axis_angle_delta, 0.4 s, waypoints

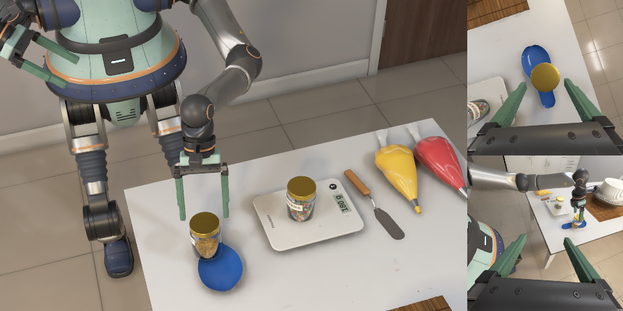R 306 -122 312, 34 76 -55, 92 -40 2, 80. L 637 92 117, 38 -9 -92, -22 -98 1, 80. Camera 1558 -74 1182, -70 18 -69, 28 96 -4

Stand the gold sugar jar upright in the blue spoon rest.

right position: 0.0 0.0 0.0
left position: -4.9 1.1 5.8; rotation: -0.14 0.99 0.07 0.4
